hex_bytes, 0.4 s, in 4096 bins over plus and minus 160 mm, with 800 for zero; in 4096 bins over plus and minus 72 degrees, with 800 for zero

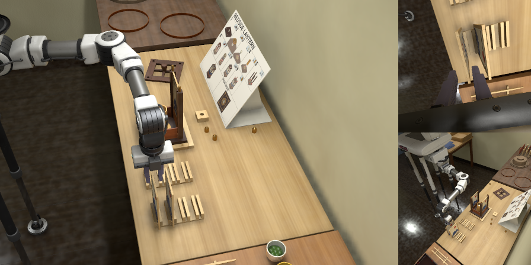R -107 1059 892, 0 100 -1, 97 1 24, 26. Base. Camera 1275, 2 70 71, 100 -2 0

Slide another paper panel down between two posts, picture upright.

7FE80085F800800800C40800800800
